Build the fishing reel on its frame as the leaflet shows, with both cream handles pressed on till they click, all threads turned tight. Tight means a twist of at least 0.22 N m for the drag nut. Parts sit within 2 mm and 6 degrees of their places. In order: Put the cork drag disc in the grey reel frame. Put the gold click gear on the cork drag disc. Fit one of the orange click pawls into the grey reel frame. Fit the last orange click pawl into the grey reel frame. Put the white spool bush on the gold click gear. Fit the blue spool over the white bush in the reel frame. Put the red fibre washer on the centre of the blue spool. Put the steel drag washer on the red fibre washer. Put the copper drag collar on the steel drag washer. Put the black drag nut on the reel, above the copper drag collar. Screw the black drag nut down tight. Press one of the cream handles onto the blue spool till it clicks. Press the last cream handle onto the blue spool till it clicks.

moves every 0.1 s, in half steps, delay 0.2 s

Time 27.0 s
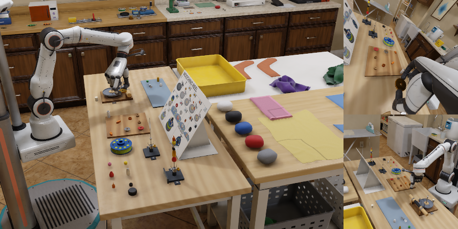C528 R426722735504600496458499409022t524537654i524597656m509564589r486560579l469559572e348637714

R450474593501490502500
R450474593501492502500
R454480588501492502500
R461492575503492500500
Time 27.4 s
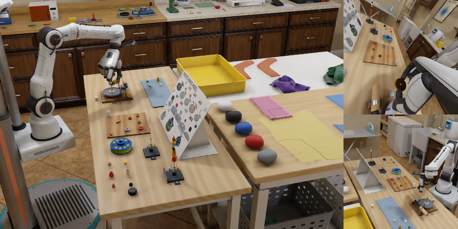C528 R415716755505600496465498406022t524537654i524597656m509564589r486560579l469559572e346638719

R471506555503494500500
R485516529
R494520509504498502500
R499520498
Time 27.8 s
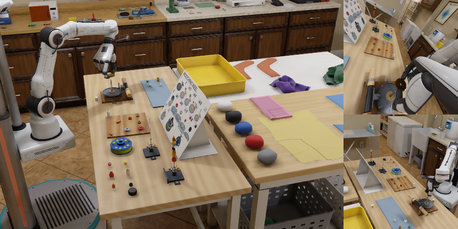C528 R408716770505600497469499405022t524537654i524597656m509564589r486560579l469559572e346640725

R500512497501498502500
R500504497
hold
hold
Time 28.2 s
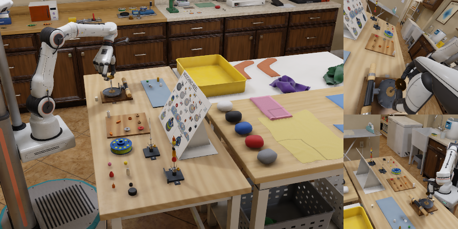C528 R407720770504600498470499404022t524537654i524597656m509564589r486560579l469559572e347640725

hold
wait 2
Rt500503500i500495498r499501500
R499498496
hold
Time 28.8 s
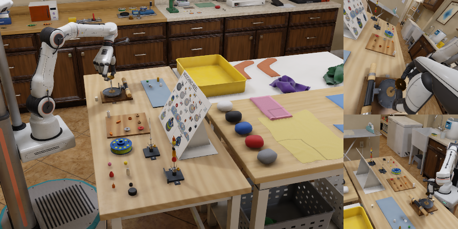C528 R407720770504600498471499404022t524537654i524597656m509564589r486560579l469559572e346640725

hold
R500498497
hold
R500500497499500498500
R499508498499500496500
